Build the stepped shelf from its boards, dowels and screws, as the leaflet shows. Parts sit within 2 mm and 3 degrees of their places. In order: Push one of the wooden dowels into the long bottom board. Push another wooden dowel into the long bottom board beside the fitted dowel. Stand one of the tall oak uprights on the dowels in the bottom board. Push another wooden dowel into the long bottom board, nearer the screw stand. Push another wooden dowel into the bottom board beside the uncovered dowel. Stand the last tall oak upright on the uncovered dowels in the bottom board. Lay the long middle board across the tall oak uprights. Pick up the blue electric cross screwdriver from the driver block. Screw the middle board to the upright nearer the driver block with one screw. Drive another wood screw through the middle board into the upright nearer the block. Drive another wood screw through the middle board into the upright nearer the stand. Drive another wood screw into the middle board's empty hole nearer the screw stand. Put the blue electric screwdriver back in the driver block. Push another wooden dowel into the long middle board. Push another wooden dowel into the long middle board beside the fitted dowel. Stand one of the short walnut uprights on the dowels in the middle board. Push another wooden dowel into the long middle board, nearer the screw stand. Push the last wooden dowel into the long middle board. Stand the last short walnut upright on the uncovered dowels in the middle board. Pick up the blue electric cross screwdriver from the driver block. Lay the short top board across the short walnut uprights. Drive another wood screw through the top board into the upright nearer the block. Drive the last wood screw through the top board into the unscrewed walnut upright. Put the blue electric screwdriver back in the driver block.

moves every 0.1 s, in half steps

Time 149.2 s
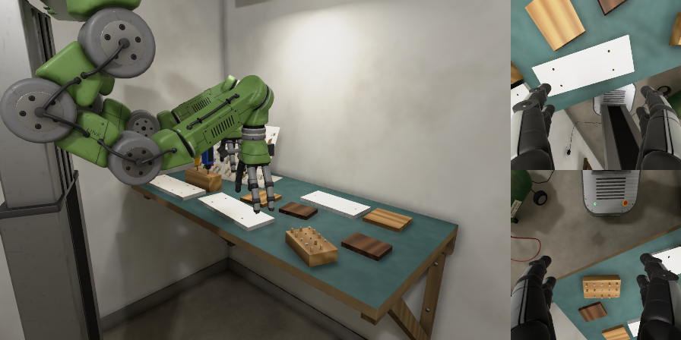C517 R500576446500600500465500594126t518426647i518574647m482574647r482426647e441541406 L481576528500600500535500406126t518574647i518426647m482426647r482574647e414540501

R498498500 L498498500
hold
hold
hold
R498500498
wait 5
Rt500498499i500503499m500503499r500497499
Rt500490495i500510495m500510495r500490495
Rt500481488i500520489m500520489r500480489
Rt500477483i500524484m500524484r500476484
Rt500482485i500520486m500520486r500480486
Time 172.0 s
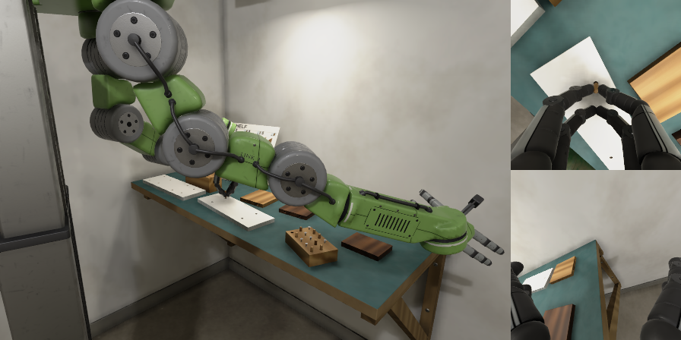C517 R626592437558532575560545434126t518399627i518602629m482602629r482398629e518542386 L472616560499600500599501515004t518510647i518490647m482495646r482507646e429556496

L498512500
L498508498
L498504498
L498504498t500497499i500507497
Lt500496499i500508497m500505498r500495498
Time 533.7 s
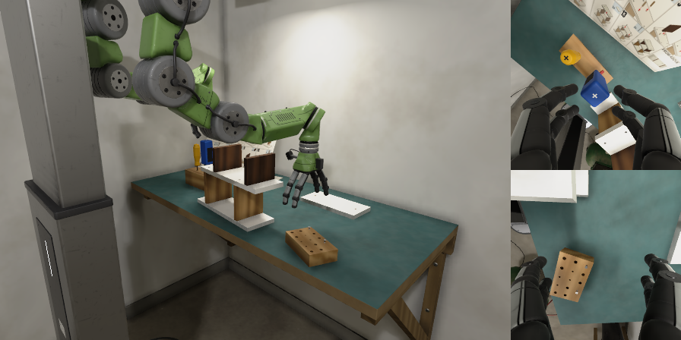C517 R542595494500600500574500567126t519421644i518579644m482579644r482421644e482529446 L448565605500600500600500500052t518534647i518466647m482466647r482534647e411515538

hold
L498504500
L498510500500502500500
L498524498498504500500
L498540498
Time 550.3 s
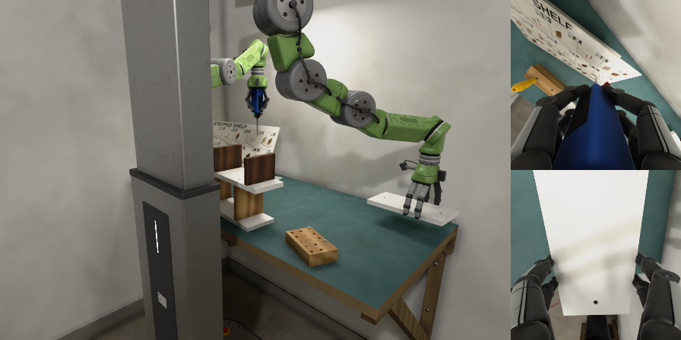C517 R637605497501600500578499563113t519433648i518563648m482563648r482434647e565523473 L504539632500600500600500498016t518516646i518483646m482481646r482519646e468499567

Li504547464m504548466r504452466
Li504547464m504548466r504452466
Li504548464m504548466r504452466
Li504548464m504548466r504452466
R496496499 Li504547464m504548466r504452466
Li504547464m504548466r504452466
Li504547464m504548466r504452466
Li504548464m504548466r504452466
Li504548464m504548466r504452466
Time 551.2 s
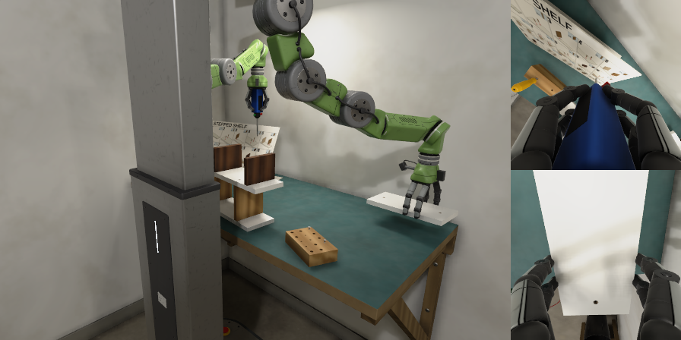C517 R637605497501600500578499563113t519433648i518563648m482563648r482434647e565523473 L504539632500600500600500498016t518516646i518483646m482481646r482519646e468499567

Li504548464m504548466r504452466 B498499500
Li504547464m504548466r504452466 B491498500
Li504547464m504548466r504452466 B480495500
Rt500540502r500572490 Li504548464m504548466r504452466 B469492500
R492490490502500500500 Li504548464m504548466r504452466 B459489500
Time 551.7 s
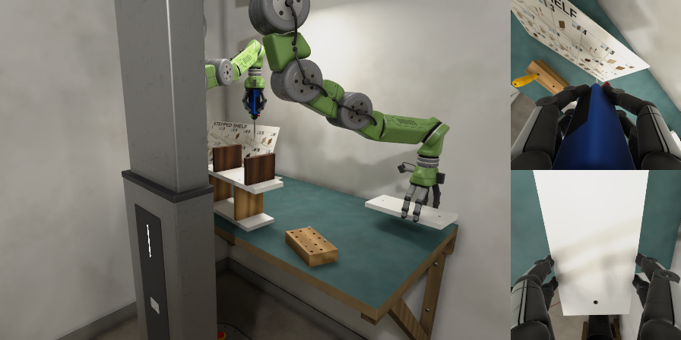C517 R632606490500600500578500563113t519433648i518563648m482563648r482434647e561523466 L499540625500600499600500498016t518516646i518483646m482481646r482519646e464499560

Li504548464m504548466r504452466 B450487500
Li504548464m504548466r504452466 B443486500
Li504548464m504548466r504452466 B438485500
Li504548464m504548466r504452466 B435483500
Li504548464m504548466r504452466 B434483501
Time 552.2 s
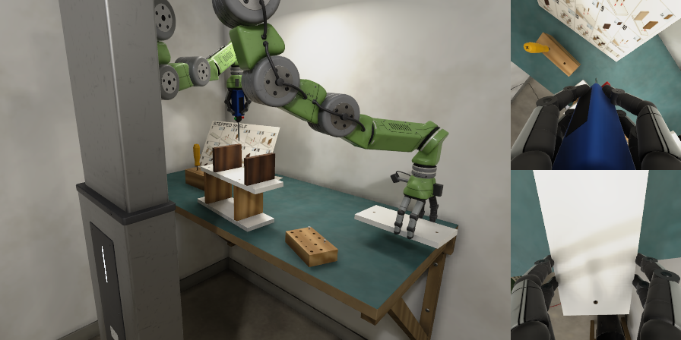C517 R615605461500600500578500563113t519433648i518563648m482563648r482434647e545523440 L481539596500600500600500498016t518516646i518483646m482481646r482519646e448499534

Li504548464m504548466r504452466 B435483501
Li504548464m504548466r504452466 B438484500
Li504548464m504548466r504452466 B443485500
Li504548464m504548466r504452466 B450487500
Li504548464m504548466r504452466 B458490500
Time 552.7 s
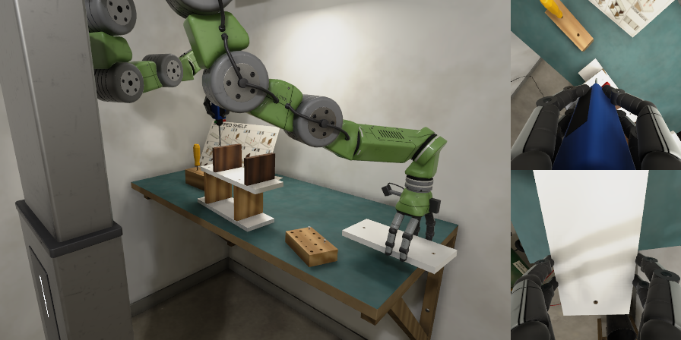C517 R598605434500600500578499563113t519433648i518563648m482563648r482434647e529523412 L465538569500600500600500498016t518516646i518483646m482481646r482519646e431499506

Li504548464m504548466r504452466 B467492500
Li504548464m504548466r504452466 B478495500
Li504548464m504548466r504452466 B489497500
Li504548464m504548466r504452466
Li504548464m504548466r504452466
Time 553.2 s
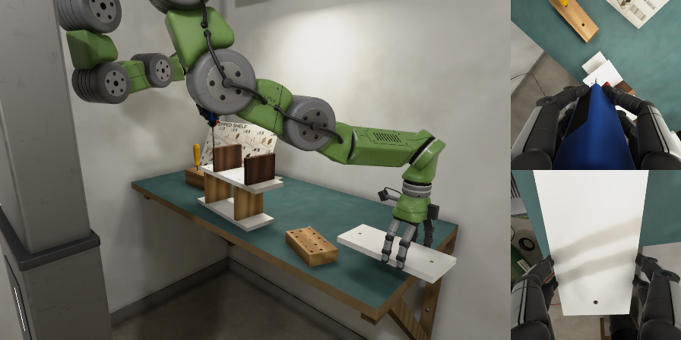C517 R594605427500600500578500563113t519433648i518563648m482563648r482434647e523523403 L461539562500600500600500498016t518516646i518483646m482481646r482519646e426499498

R500498502t500539502i500436492m500434490r500573490 Li504548464m504548466r504452466
Li504548464m504548466r504452466
Li504548464m504548466r504452466
Li504548464m504548466r504452466
Li504548463m504548465r504452465
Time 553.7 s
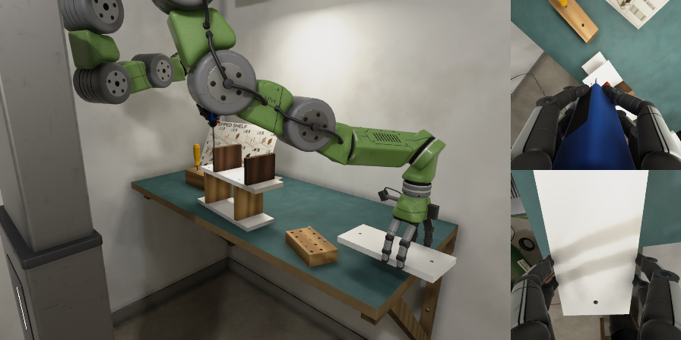C517 R594605427500600500578500563113t519433648i518563648m482563648r482434647e523523403 L461539562500600500600500498016t518516646i518483646m482481646r482519646e425499497

Li504548463m504548465r504452465
Li504548463m504548465r504452465
Li504548464m504548466r504452466
L502496498i504548464m504548466r504452466
L513492498500498500500i504548463m504548465r504452465
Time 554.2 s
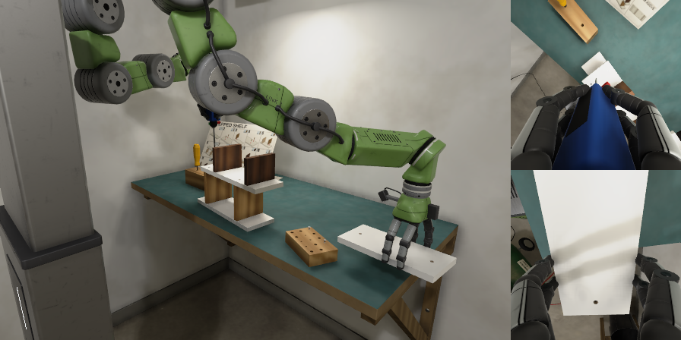C517 R595605428500600500578500563113t519433648i518563648m482563648r482434647e523523403 L462539563500600500600500498016t518516646i518483646m482481646r482519646e426499497

L532490502500496500500i504548463m504548465r504452465e523488517
Rr500574489 L562486507500494500500i504548463m504548465r504452465e540480526
L590486508500492500500i504548463m504548465r504452465e557474533
L607488503500490500500i504548463m504548465r504452465
L613496492500488500500i504548463m504548465r504452465
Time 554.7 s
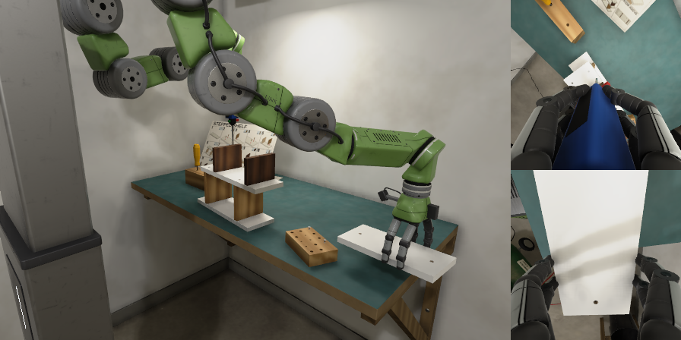C517 R595605428500600500578500563113t519433648i518563648m482563648r482434647e523523403 L483537564499600499600501505016t518516646i518483646m482481646r482519646e437494504

L608510475502486500500i504548463m504548465r504452465
L599524457502486500500i504548463m504548465r504452465
L590538439502484498500i504548463m504548465r504452465
L584546428502484498500i504548463m504548465r504452465
L580550419500486498500i504548463m504548465r504452465
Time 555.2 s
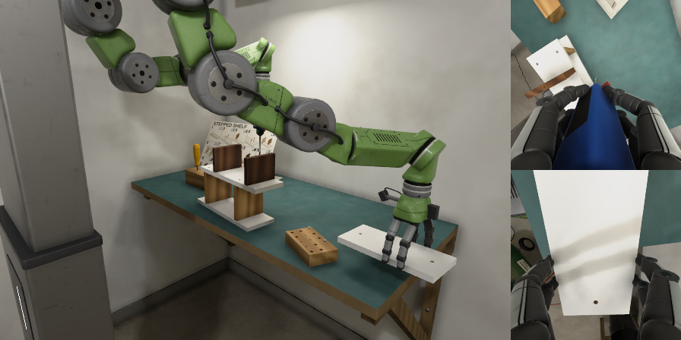C517 R594605427500600500578500563113t519433648i518563648m482563648r482434647e523523403 L508546551498600499598503519016t518516646i518483646m482481646r482519646e452498502

L576550416500486498500i504548463m504548465r504452465
L573550412500484498500i504548463m504548465r504452465
L570548407500484498500i504548463m504548465r504452465
L562544404500486498500i504548463m504548465r504452465
L557542399498486498500i504548463m504548465r504452465
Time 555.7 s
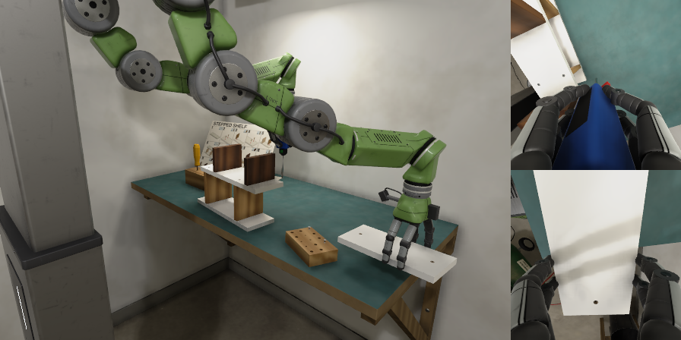C517 R595605427500600500578500563113t519433648i518563648m482563648r482434647e523523403 L528560528498600499595502531016t518516646i518483646m482481646r482519646e461506491

L552542396499484496500i504548463m504548465r504452465
L546542393501484496500i504548463m504548465r504452465
L540540392498486498500i504548463m504548465r504452465
L537538389498486498500i504548463m504548465r504452465
L532536392498486498500i504548463m504548465r504452465
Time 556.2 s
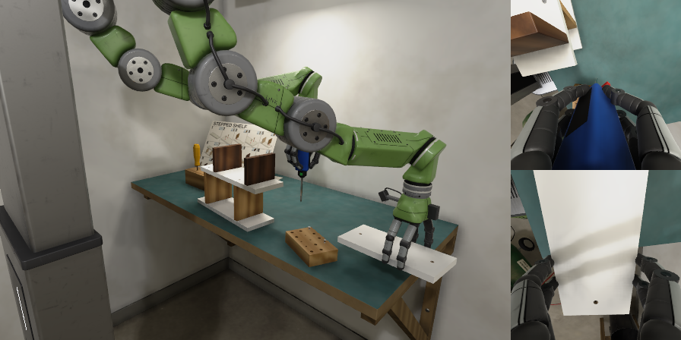C517 R595605427500600500578500563113t519433648i518563648m482563648r482434647e523523403 L540571499499600498590501544016t518516646i518483646m482481646r482519646e466512478

L524536401498486498500i504548463m504548465r504452465
L515534419498490498500i504548463m504548465r504452465
L507530442498494498500i504548463m504548465r504452465
Ri500437492r500575489 L502520470498496498500i504548463m504548465r504452465
L498510489i504548463m504548465r504452465
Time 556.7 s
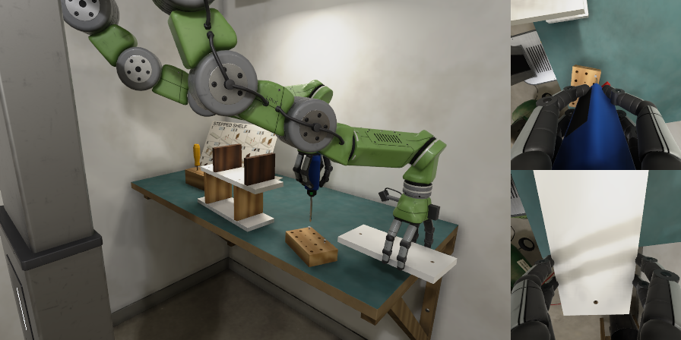C517 R595605427500600500578500563113t519433648i518563648m482563648r482434647e523523403 L544580484500600498586501551016t518516646i518483646m482481646r482519646e468515470

L496502499i504548463m504548465r504452465
L496498499500500500500i504548463m504548465r504452465
Li504548463m504548465r504452465
Li504548463m504548465r504452465
Li504548463m504548465r504452465
Li504548463m504548465r504452465
